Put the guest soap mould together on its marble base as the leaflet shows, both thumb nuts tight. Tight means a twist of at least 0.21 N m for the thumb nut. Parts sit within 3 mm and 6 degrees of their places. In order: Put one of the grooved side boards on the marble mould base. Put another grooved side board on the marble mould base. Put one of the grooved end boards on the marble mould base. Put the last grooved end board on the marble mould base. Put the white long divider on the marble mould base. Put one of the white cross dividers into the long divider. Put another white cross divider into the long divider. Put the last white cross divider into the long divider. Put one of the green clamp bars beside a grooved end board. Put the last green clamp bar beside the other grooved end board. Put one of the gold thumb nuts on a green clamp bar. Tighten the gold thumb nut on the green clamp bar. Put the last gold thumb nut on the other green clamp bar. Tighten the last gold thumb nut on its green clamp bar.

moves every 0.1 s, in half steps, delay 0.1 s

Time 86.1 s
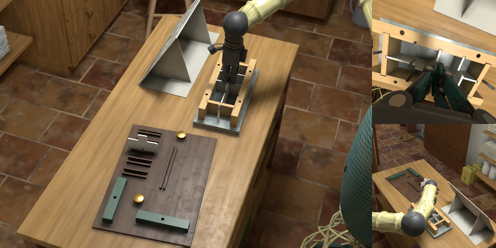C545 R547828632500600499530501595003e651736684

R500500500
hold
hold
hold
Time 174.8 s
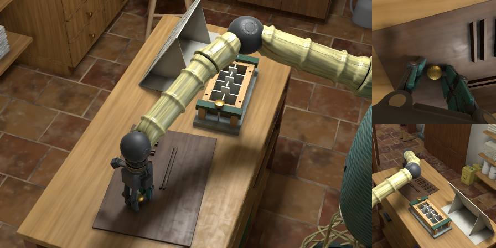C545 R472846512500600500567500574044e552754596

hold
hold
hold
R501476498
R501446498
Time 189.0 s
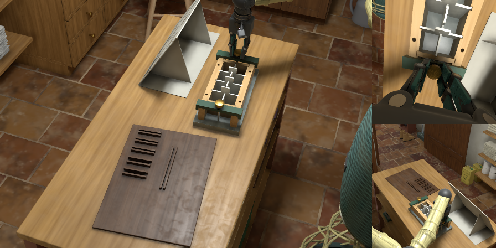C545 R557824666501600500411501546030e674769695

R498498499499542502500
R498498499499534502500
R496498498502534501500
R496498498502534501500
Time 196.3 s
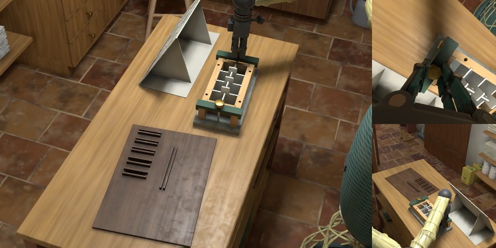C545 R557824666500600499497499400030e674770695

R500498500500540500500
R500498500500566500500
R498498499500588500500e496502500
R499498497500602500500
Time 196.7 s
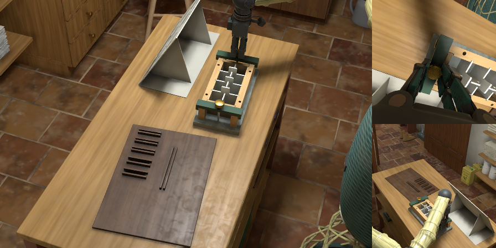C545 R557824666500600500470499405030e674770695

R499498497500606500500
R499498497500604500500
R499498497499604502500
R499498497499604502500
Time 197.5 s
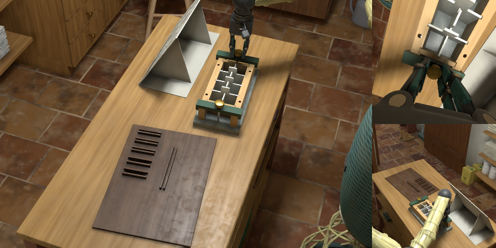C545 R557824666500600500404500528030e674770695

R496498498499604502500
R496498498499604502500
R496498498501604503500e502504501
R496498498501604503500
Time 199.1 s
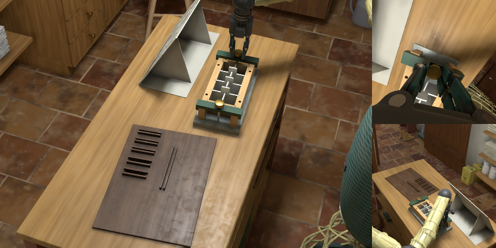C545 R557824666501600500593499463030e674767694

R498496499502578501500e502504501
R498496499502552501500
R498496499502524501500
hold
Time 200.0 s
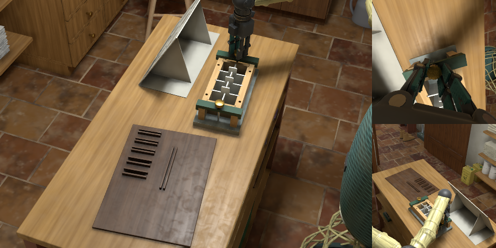C545 R557824666500600500563499422030e674767695

hold
R499500497500494500500
R499500497500472500500
R501500498500448500500
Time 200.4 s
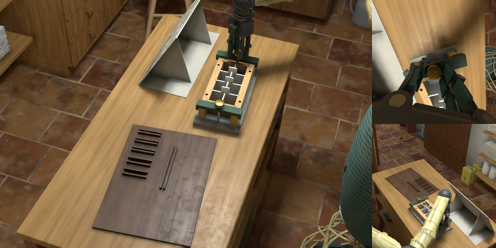C545 R557824666500600500566500425040e674767695

R500498500500424500500
R500498500500404500500
R499498497500396500500
R501500498502396501500
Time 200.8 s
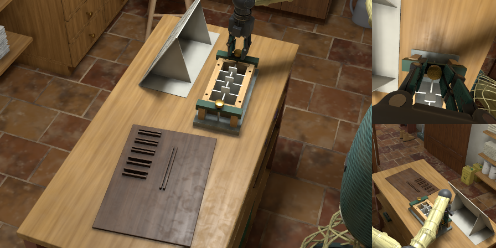C545 R557824666500600500594500467040e674767695

R501500498502396501500e502508501
R501498498501396498500
R498498499501396498500
R498498499500396500500
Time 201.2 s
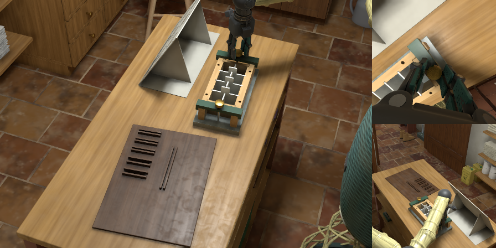C545 R557824666500600500586500551040e674768695

R501500498500394500500
R501500498502394501500e502508501
R500500500502396501500
R500500500501396498500
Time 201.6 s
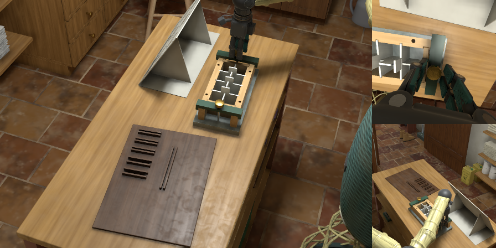C545 R557824666500600500524500597040e674769695

R501498498501396498500
R499498497500396500500
R499498497500396500500
R501498498500396500500e497510501
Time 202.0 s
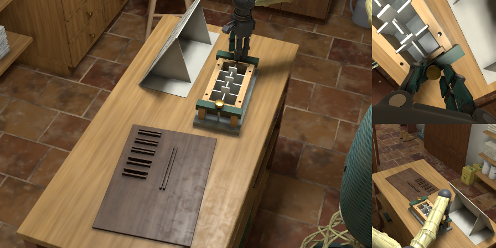C545 R557824666500600500448500586040e674768695

R501498498500396500500
R500500500500396500500
R498498499503396499500
R499498497503396499500
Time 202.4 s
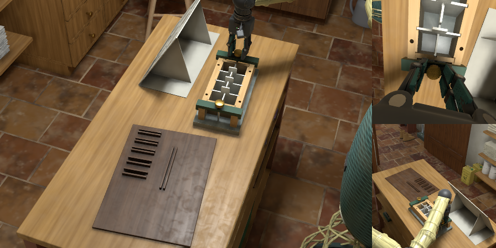C545 R557824666500600500403500524040e674770695

R501500498500396500500
R500500500500396500500
R500500500500396500500e502506501
R499498497501396498500
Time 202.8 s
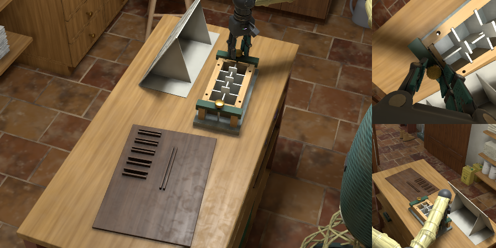C545 R557824666500600500414500449040e674770695

R501498498503396499500
R501498498502398501500
R501500498500414500500
R498500499501434498500
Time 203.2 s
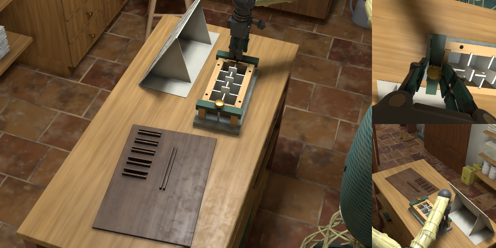C545 R557824666500600500473500404040e674770695

R498498499500462500500
R501498498500486500500
R501498498
hold
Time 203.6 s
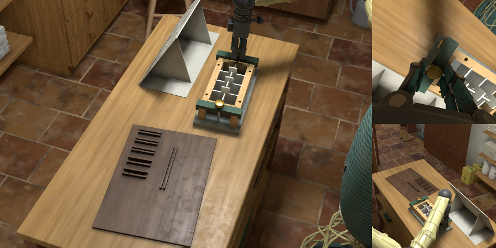C545 R557824666500600500497500400040e674770695

hold
hold
R501498498500500500481
hold
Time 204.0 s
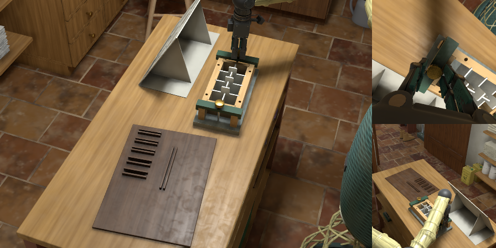C545 R557824666500600500497500400040e674770695

hold
hold
R500500500500514500500e502508501
R500500500500540500500
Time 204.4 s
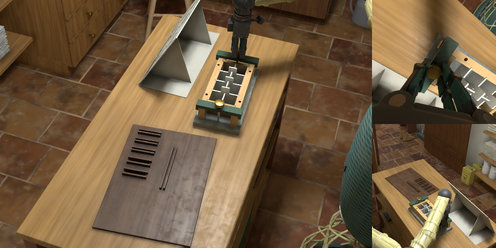C545 R557824666500600500493500400030e674770695

R500500500500566500500
R500500500500588500500
R499500497500600500500
R499500497500604500500
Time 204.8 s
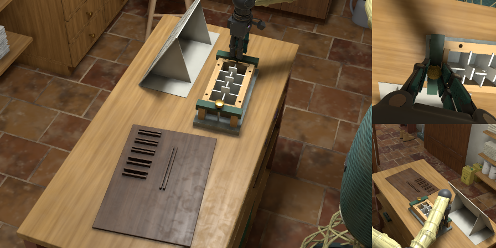C545 R557824666500600500445500417030e674770695

R499500497499606502500
R499500497499604502500e500502500
R499500497499604502500
R499500497499604502500
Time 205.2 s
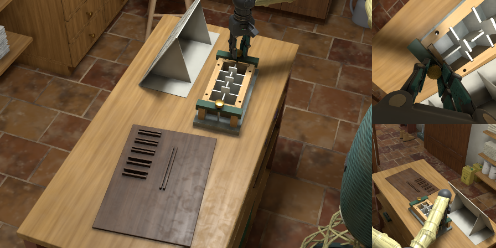C545 R557824666500600500401500490030e674769695

R498500499499604502500
R498498499499604502500
R498498499499604502500e500504500
R496498498499604502500
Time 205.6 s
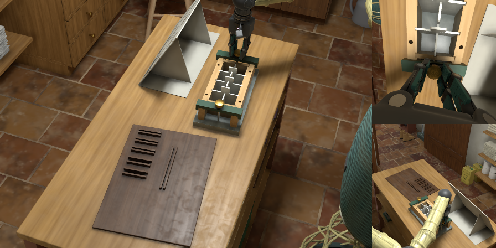C545 R557824666501600500422500563029e674769695

R496498498499604502500
R496498498499606502500
R496498498499606502500
R498498499499604502500
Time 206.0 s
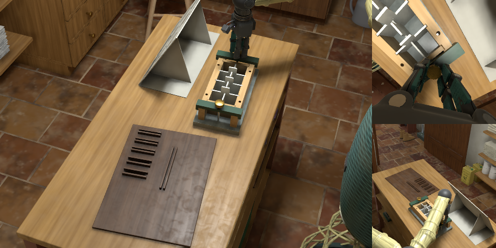C545 R557824666501600500489500599029e674768695

R498498499501604503500e500504500
R498498499499604502500
R496498498499604502500
R496498498500604500500
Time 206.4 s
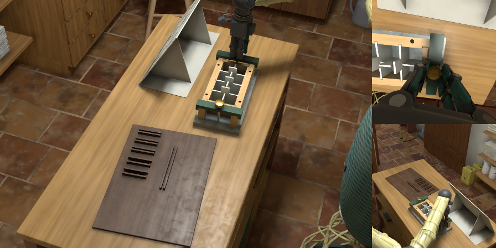C545 R557824666500600500563500578029e674768695

R498498499500604500500
R498498499500606500500
R498498499502606501500e502502501
R498498499502604501500
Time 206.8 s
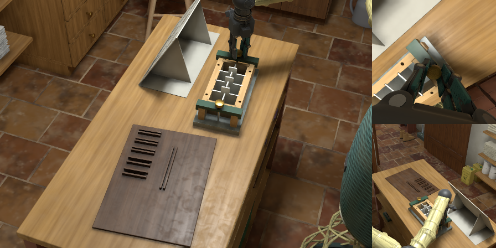C545 R557824666500600500598500520029e674767695

R498498499499604502500
R498498499499604502500
R498498499500594500500
R498498499502578501500
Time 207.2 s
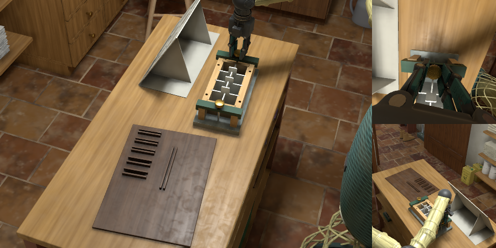C545 R557824666500600500580499439029e674767694

R498498499502552501500
R498498499502524501500
hold
hold
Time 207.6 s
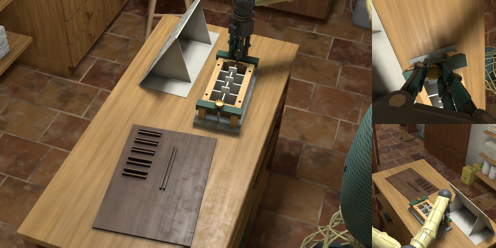C545 R557824666500600500563500422029e674766694

R498498499500500500500
R498500499500500500511
hold
hold
hold
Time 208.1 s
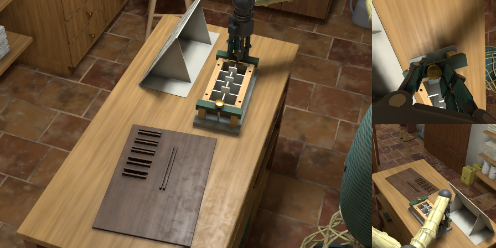C545 R557824666500600500563500422041e674766694

R501498498502494501500
R501498498502472501500
R501498498500446500500e504510502
R500500500500422500500
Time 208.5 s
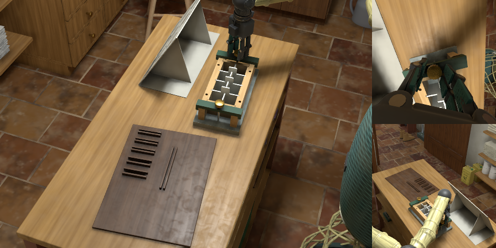C545 R557824666500600500569500428041e674766694

R500502500500406500500
R499498497500400500500
R499498497501398498500
R501498498503398499500
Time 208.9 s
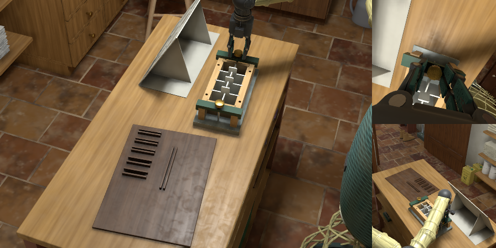C545 R557824666500600500599500486041e674768695

R500500500500400500500e502508501
R501498498500400500500
R501500498500400500500
R499498497500400500500
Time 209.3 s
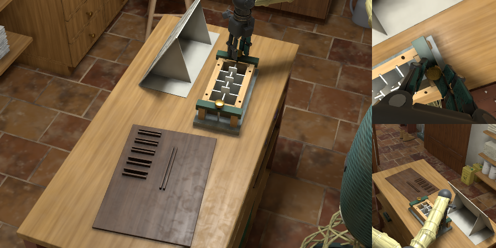C545 R557824666500600500575500566041e674768695

R498500499500400500500
R500500500502400501500
R500500500503398499500e497508501
R501498498501398498500
